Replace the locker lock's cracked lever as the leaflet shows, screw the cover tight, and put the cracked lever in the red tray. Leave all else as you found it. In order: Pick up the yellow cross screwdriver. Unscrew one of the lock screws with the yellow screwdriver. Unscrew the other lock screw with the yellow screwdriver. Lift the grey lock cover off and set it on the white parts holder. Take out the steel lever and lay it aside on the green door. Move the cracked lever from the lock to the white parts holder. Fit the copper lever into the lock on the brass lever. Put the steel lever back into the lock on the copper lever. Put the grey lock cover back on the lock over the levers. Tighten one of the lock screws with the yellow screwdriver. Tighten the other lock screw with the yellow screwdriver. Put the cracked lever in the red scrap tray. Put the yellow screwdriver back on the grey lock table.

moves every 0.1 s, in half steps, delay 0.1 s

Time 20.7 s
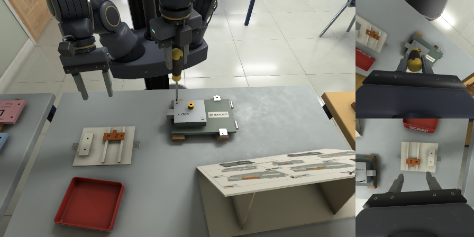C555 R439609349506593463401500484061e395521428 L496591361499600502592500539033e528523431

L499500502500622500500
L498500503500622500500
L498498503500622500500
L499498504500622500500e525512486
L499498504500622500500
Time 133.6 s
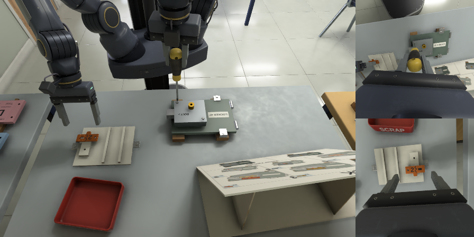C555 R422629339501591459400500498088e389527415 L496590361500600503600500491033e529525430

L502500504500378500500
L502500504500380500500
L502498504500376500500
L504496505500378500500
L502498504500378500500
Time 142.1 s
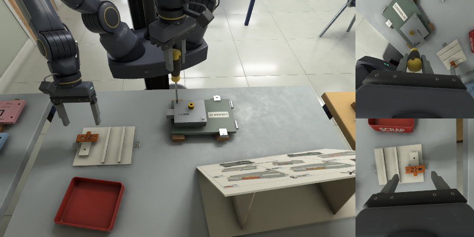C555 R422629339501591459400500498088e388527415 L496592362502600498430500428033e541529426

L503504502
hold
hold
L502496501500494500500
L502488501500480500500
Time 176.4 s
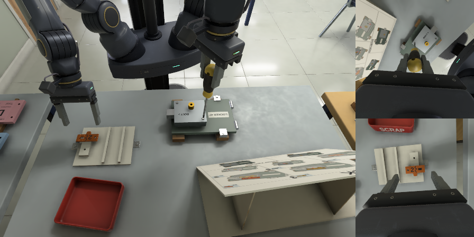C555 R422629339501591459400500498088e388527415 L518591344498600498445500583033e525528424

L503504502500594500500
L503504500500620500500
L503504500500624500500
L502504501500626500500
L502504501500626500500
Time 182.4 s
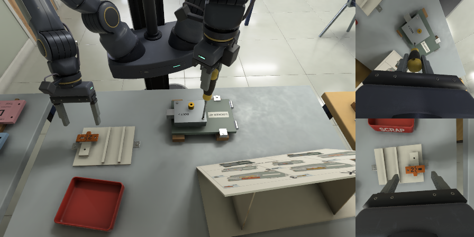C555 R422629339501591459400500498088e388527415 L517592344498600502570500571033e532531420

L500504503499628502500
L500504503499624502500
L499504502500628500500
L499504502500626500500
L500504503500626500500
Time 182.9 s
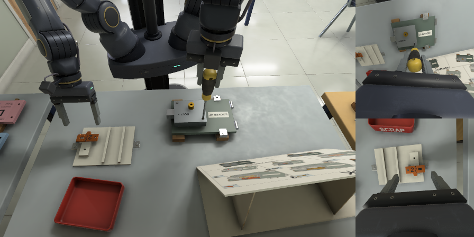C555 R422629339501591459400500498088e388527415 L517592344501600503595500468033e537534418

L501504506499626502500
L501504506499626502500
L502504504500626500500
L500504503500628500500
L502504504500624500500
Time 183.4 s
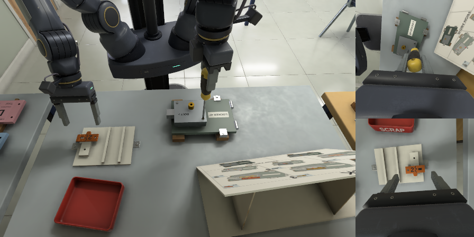C555 R422629339501591459400500498088e388527415 L517592344503600500513500401033e542535418

L502504504500628500500
L502504504500626500500
L502504504500620500500
L502504504500578500500
L503504502502530501500
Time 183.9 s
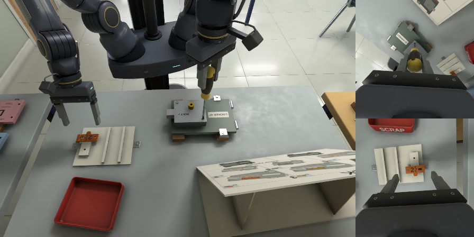C555 R422629339501591459400500498088e388527415 L517592344503600498424500435033e547537418

L503504502502508501500
hold
hold
L500496503500494500500
L500488503500478500500
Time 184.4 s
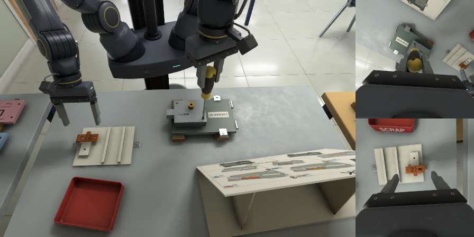C555 R422629339501591459400500498088e388527415 L517592344502600497411500454033e548537418

L500486503500440500500e490500497
L499490502500402500500e484498496
L500498500500380500500
L500498500500378500500
L500498500500380500500
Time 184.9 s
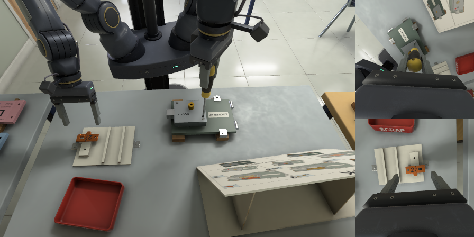C555 R422629339501591459400500498088e389527415 L517591344503600499454500411033e545536418

L500498500500380500500
L500498500500378500500
L502498501501376498500
L502498501501378498500
L502498501500378500500
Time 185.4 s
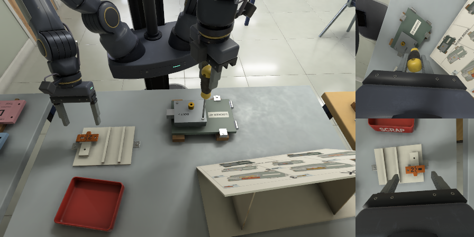C555 R422629339501591459400500498088e389527415 L517591344502600502558500418033e539534417

L503498502500376500500
L503498502500378500500
L503498502498380499500
L503498502498378499500
L503498502500376500500
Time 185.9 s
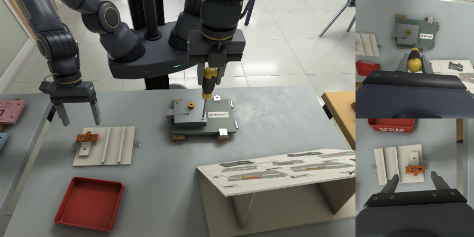C555 R422629339501591459400500498088e389527415 L517591344500600504600500502033e535533418

L502498504500378500500
L502498504500380500500
L502498504500378500500
L502498504500380500500
L501498506498376499500e486490512
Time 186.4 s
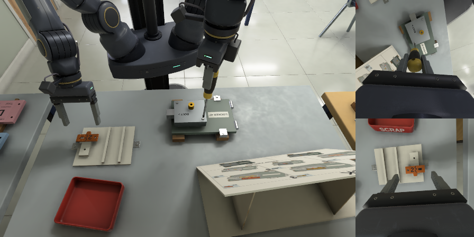C555 R422629339501591459400500498088e389527415 L518591344497600501534500594033e530530421

L501498506498376499500
L501498506500386500500
L500498503500428500500
L500500503500472500500
hold
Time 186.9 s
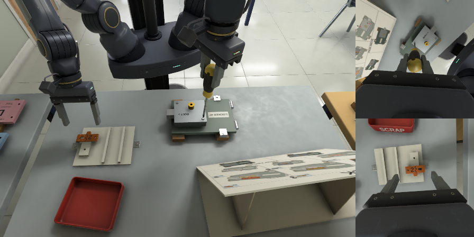C555 R422629339501591459400500498088e389527415 L518591344498600498442500581033e526528424

hold
L500506503
L500514503500508500500
L502512501500550500500
L502504501500594500500
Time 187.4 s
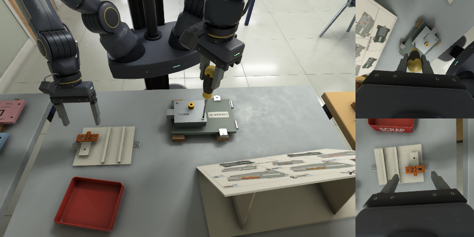C555 R422629339501591459400500498088e389527415 L518592344497600498441500581033e526528424

L503504500500618500500
L503504500500622500500
L502504501500624500500
L502504501500624500500
L502504501500626500500
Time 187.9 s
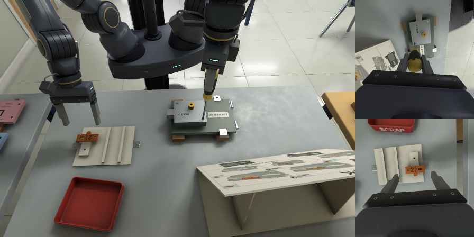C555 R422629339501591459400500498088e388527415 L517592344497600501533500594033e531530421

L502504501500624500500
L500504500500626500500
L500504500500626500500
L499504502500626500500
L500504503500622500500
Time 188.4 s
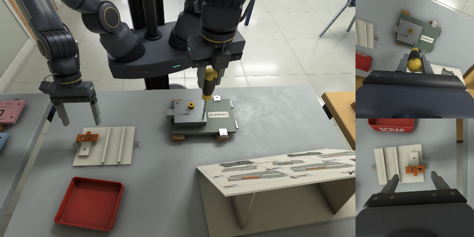C555 R422629339501591459400500498088e389527415 L517593344500600503599500513033e535533418

L500504503500594500500
L500504503500566500500
L500504503500550500500
L500504503500546500500
L502498501500490500500
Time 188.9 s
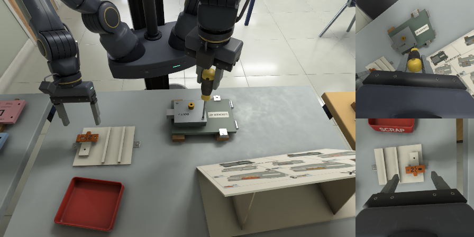C555 R422629339501591459400500498088e389527415 L517593344502600503582500443033e538534417

hold
L500498503
hold
hold
R500516493
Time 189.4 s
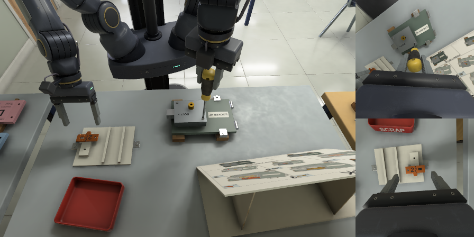C555 R422629339501591459400500498088e389527415 L517593344502600503585500447033e537534417

R501536486
R501548481
R500544483
R501536486
R501528488
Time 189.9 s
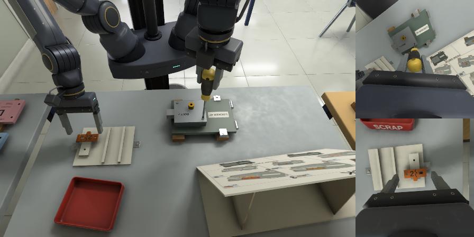C555 R422638335501591459400500498088e387532406 L517593344502600503585500447033e537534417

R502514494
R500502500
hold
R500498503500500500460
R500500503500500500460
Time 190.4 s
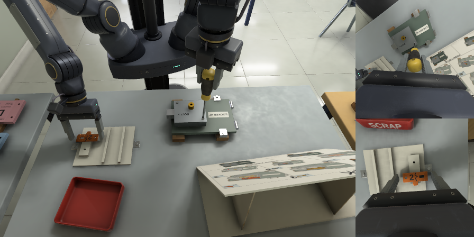C555 R422642333501591459400500498088e387534403 L517592344502600503585500447033e537534418

R500498503500500500460
R500498503
R500498503500500500460
R502498501500500500460
R502498501500500500490
R502498501500500500490
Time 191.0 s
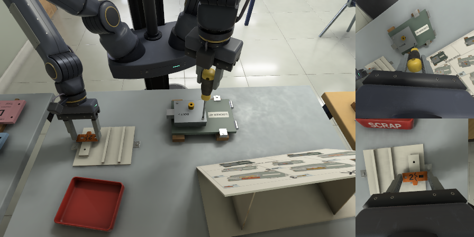C555 R422642333501591459400500498068e387534403 L517592344502600503585500447033e537534417

R500498503500498500490
hold
hold
hold
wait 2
R500476500
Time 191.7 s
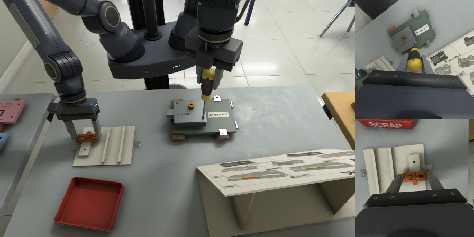C555 R422642333501591459400500497068e386534403 L517593344502600503585500447033e537534417

R502454497
R510448475499504502500
R520458448499506502500
R532474417500508500500
R538486396498510499500
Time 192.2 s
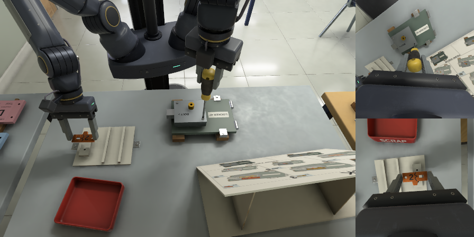C555 R425632326500591459400500500068e387533404 L517592344502600503585500447033e537534418

R540494386498510499500
R541496384498510499500
R542494387499510502500
R539494395499510502500
R531494419497508500500
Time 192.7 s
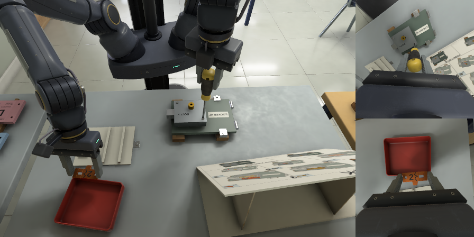C555 R435631296496592460400500509068e394547382 L517593344502600503585500447033e537534418

R520496445497506500500
R510496473
R504496491
hold
hold
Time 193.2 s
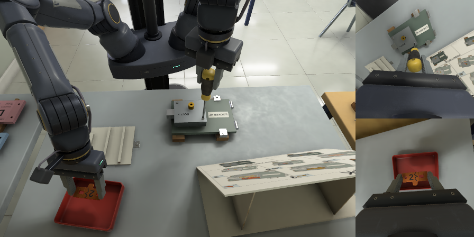C555 R439631286495591460401500513068e402555374 L517592344502600503585500447033e537534418

hold
R496516482498502499500
R492534467
R492554470500502500500
R496556485
R500544497
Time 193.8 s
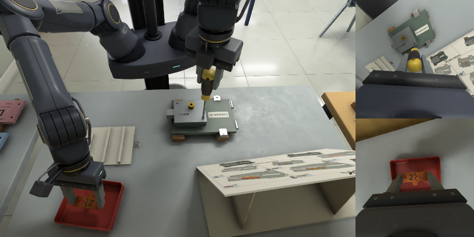C555 R438636281495591459401500513068e403560370 L517593344502600503585500447033e537534418

R500528500
R502510501
R500504503500502500512
R500498503
R500498503500500500500
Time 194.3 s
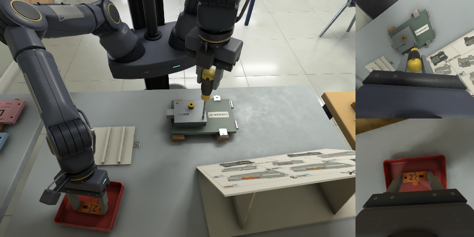C555 R438645280495591459401500514068e404564368 L517592344502600503585500447033e537534418

hold
hold
hold
R500470503
R501442506
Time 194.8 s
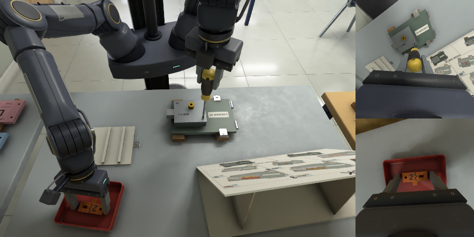C555 R438645280494591459401500514080e404564368 L517592344502600503585500447033e537534418

R504420518
R505414534
R507410552 L502490504
R509412563 L506480505500496500500
R508428557 L526470509500484497500
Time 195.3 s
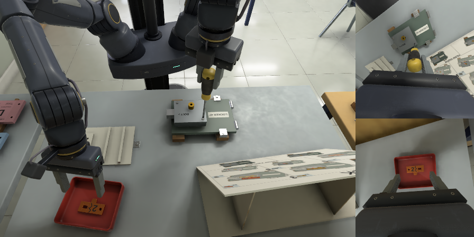C555 R439624288494591459401500514080e401553375 L517591344502600503585500447033e537534418

R507446542 L552466513499472494500
R504472522 L582468517499460492500
L598476521499454492500
L607486526500448490500
R500498503 L609494527498444489500
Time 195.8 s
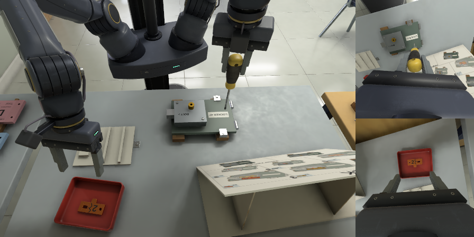C555 R440615295494591459401500514080e400544382 L535584347507600503597494476033e541531422

L606498527495440486500
L609500527493436485500
L607500526492434484500
L605502526492432484500
L606502527490430483500
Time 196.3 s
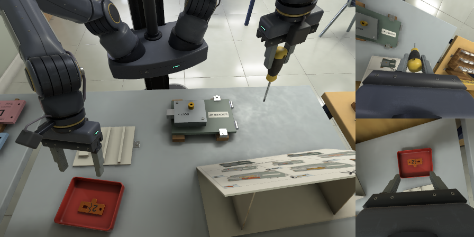C555 R440615295494591459401500514080e400544382 L563585353516599505593483532033e546529429

L605502526487432483500
L607502526483430483500
L602504526483434483500
L593512525483434483500
L579522520482436484500
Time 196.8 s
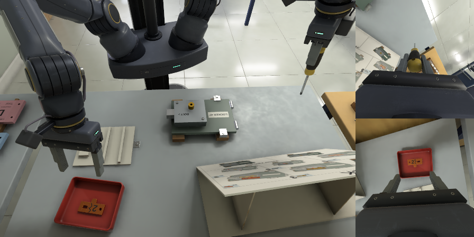C555 R440615295494591459401500514080e400544382 L590586360527596506554480582033e550529431

L554538514482442484500
L533552512480446483500
L516562509481450486500
L510564507481454486500
L508560506484460488500
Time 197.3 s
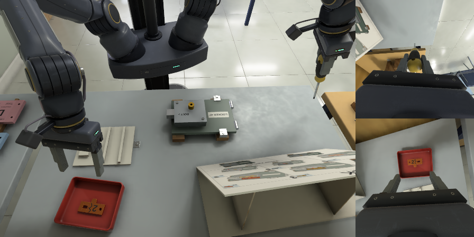C555 R440615295494591459401500514080e400544382 L601599363537593506506492599033e550529431

L505554504485466489500
L502542504491480496500
L500530503
L500516503
hold
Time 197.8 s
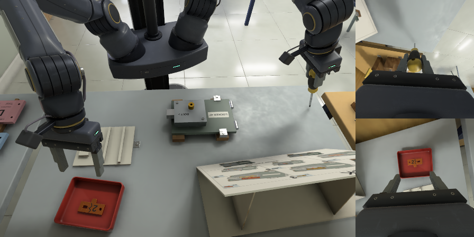C555 R440615295494591459401500514080e400544382 L602610363540591506486500599033e549530428

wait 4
R499498502 L497498500
R497498500
hold
hold
hold
